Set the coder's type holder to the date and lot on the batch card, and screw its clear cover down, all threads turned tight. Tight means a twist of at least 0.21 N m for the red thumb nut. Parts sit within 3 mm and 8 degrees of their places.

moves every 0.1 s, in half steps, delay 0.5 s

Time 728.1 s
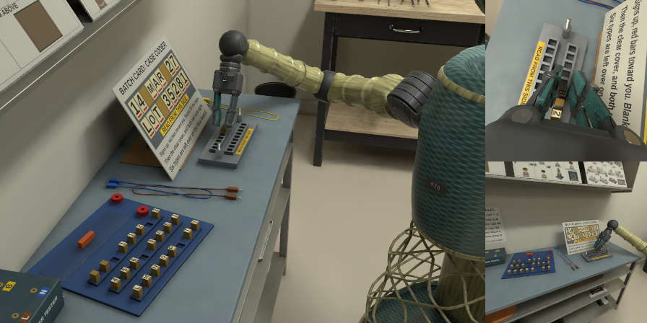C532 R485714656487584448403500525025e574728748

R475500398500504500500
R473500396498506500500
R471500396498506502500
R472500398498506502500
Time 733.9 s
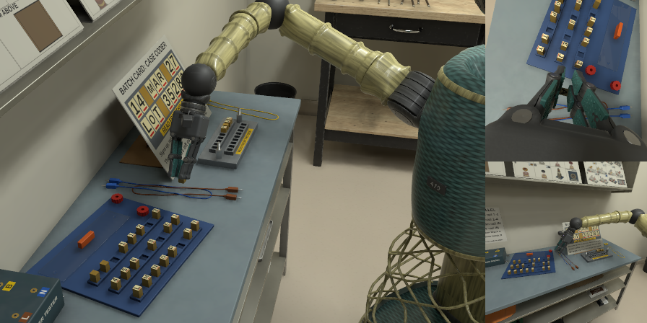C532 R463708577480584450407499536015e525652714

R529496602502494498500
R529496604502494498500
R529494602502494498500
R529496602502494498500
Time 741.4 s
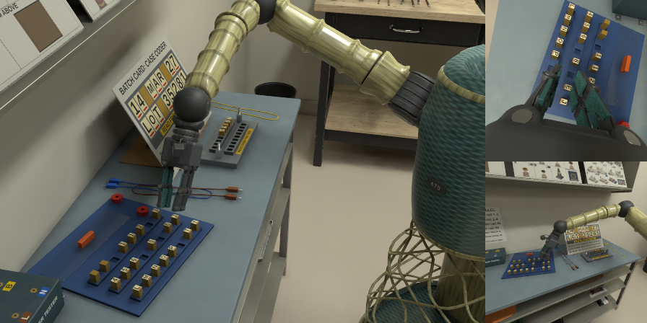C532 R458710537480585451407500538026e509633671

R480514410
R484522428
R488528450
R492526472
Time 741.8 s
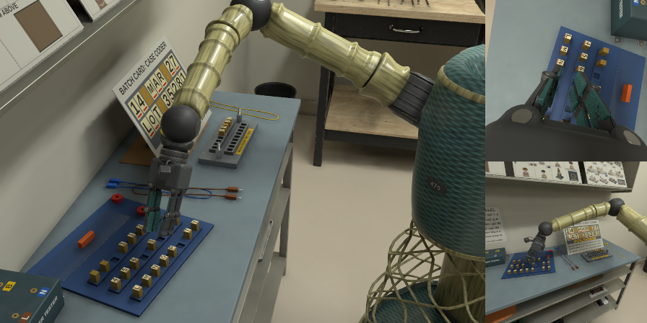C532 R453710514479585452409500540026e504632648

R496520490
hold
R502504500
hold
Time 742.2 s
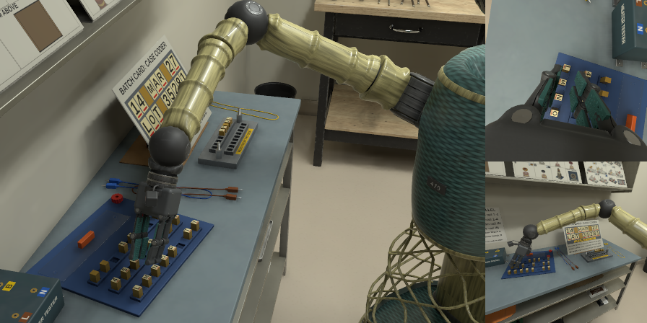C532 R448714497478585452409500541026e502635631

R500500500
hold
hold
hold
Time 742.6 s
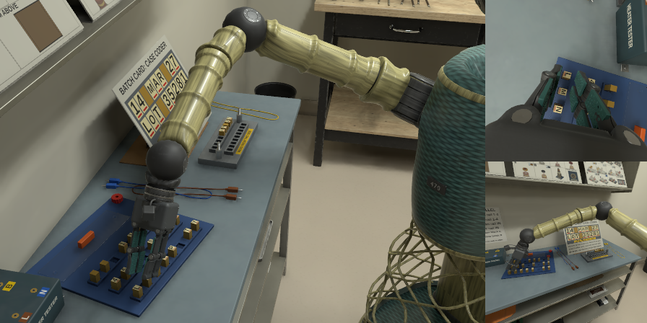C532 R448718494478585451409500541026e501637630

R498508500500502500500
R498518502
R498522502
R498522502
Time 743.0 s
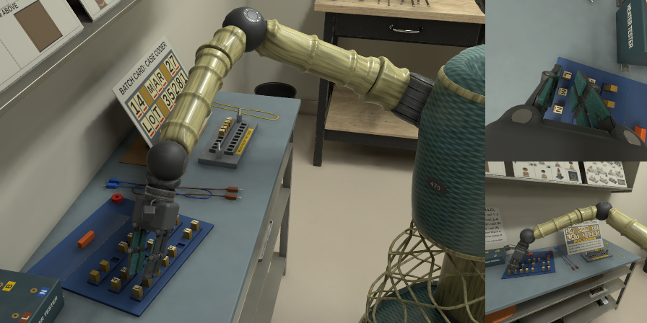C532 R448718494478585451409500541026e501637630

R498516500
R500508500
R502502500
R502500500500502500483
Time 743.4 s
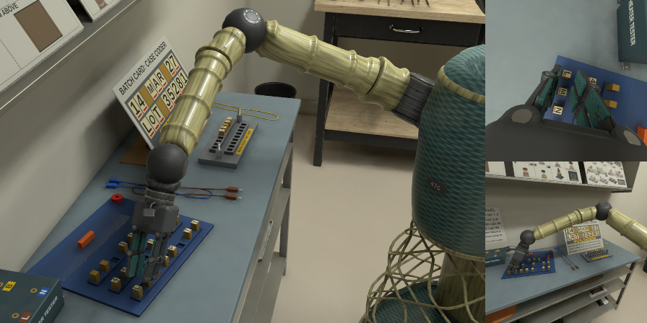C532 R447721495477585452409500542026e501638629

hold
hold
hold
R500498498
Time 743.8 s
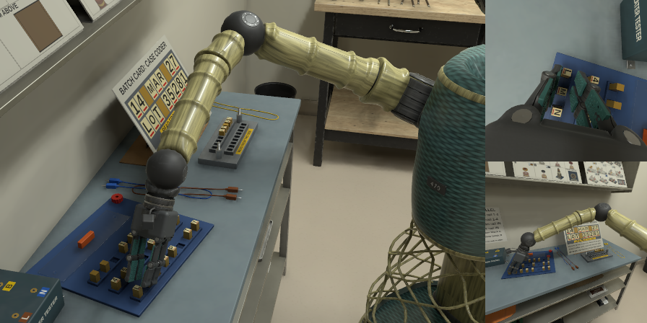C532 R447724495477585452409500542026e500639629

R500492498500500500493
R502480500
R502462504
R504450510
R508446526
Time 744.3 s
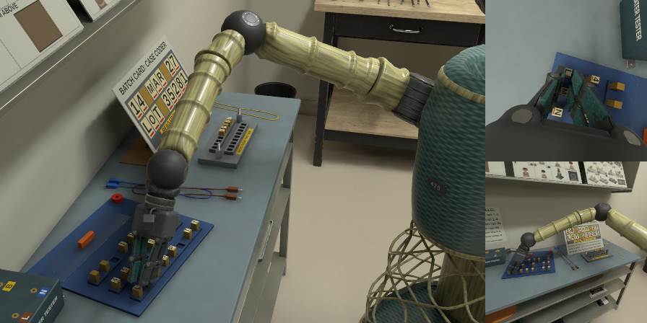C532 R447724495477585452410500543015e500638629

R510450548502498500500
R516464572
R520482590500498498500
R524492600500496498500
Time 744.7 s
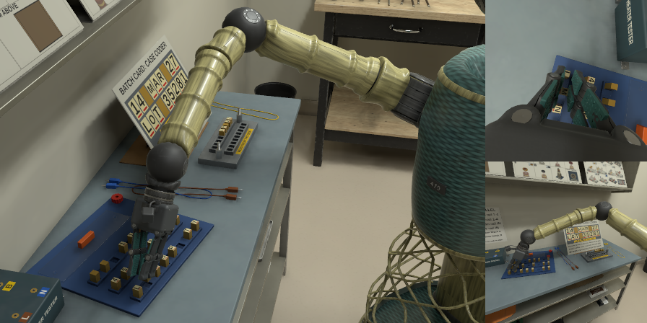C532 R447716496477584452410500543015e501636631

R524496602
R523496602502496498500
R525496604502494498500
R525498604
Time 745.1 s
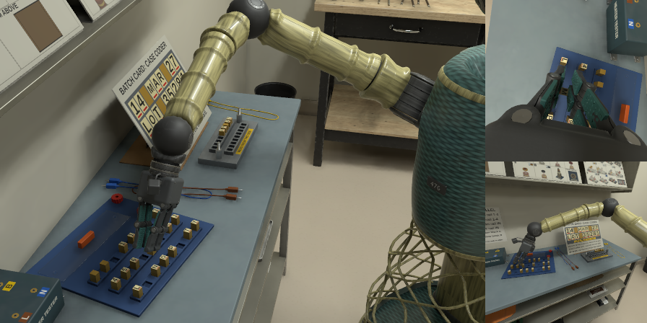C532 R451709510477585452409499542015e504632647

R523498604500496500500
R523496602502494500500
R525496604
R523496604502496498500
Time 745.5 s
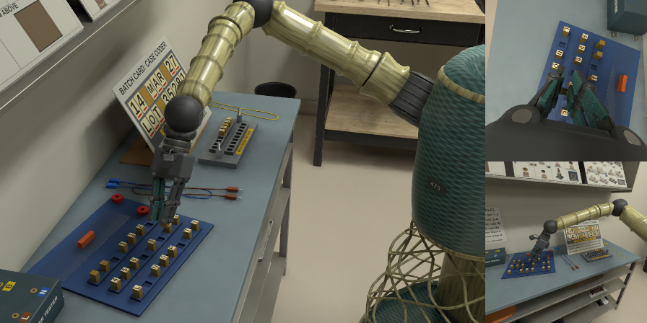C532 R456708533479585451408500539015e508634671

R523496602
R523498604502496498500
R523498602502494500500
R525496602
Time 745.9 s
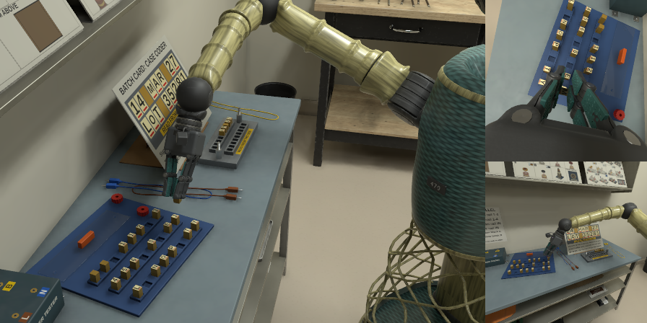C532 R461707556480584450407499536015e516640695

R525496602500496498500
R523496604500496498500
R523498604502496498500
R523498602502496498500
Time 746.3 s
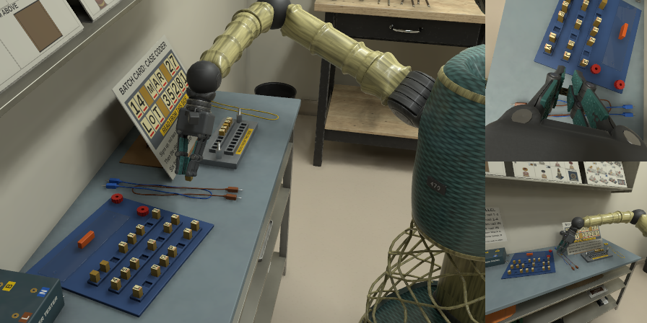C532 R467707579482585450406499533015e527653716

R525498602502496500500
R523496602502496500500
R523498602502496498500
R525502602502496498500
